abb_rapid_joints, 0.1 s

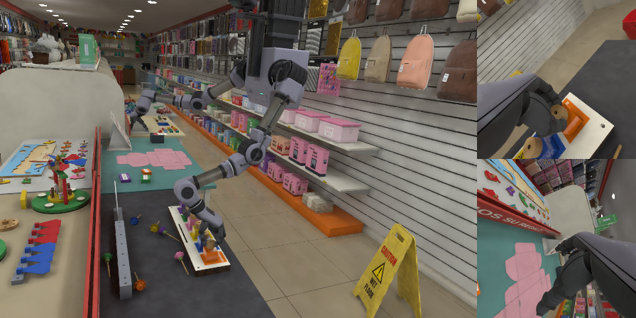R joints 39 38 49 158 69 -154, 541 -698 328, -35 -46 -82, 62 -77 16, 96, tips 15 -12 123, 26 105 124, 5 106 125, -16 106 122, -40 102 103. L joints 22 4 49 -9 -105 160, 389 370 100, 1 1 -100, 95 -30 1, 26, tips 15 -26 124, 22 -66 125, 5 -67 125, -12 -43 56, -28 -40 51. Torso joints 696. Base. Camera 734 1361 745, -38 -88 -28, -92 37 8
T_ROB_R: MoveAbsJ [39.5,37.7,49.5,157.5,68.6,-153.6], vmax, fine, tool0;
T_ROB_R: g_MoveTo 96.0;
T_ROB_R: Set_thumb [15.0,-12.0,123.1];
T_ROB_R: Set_index [25.9,105.4,124.4];
T_ROB_R: Set_middle [5.0,106.3,125.3];
T_ROB_R: Set_ring [-16.1,106.2,121.7];
T_ROB_R: Set_little [-39.7,102.0,103.2];
T_ROB_L: MoveAbsJ [22.2,3.9,48.7,-8.9,-105.1,160.4], vmax, fine, tool0;
T_ROB_L: g_MoveTo 25.8;
T_ROB_L: Set_thumb [15.1,-25.5,124.2];
T_ROB_L: Set_index [22.1,-65.6,125.2];
T_ROB_L: Set_middle [5.0,-67.1,125.4];
T_ROB_L: Set_ring [-11.8,-42.7,55.7];
T_ROB_L: Set_little [-27.7,-40.0,51.2];
Set_torso [695.7];
Set_base [0.0,0.0,0.0];

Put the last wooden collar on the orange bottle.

T_ROB_R: MoveAbsJ [39.4,37.8,49.6,157.6,68.6,-153.6], vmax, fine, tool0;
T_ROB_L: MoveAbsJ [17.9,1.4,53.1,-20.4,-100.9,144.0], vmax, fine, tool0;
T_ROB_L: g_MoveTo 10.4;
T_ROB_L: Set_thumb [15.6,-39.5,120.7];
T_ROB_L: Set_index [22.1,-60.7,124.0];
T_ROB_L: Set_middle [5.0,-59.1,122.6];
T_ROB_L: Set_ring [-11.6,-42.5,56.0];
T_ROB_L: Set_little [-27.5,-40.1,51.1];
Set_base [0.1,0.0,0.0];
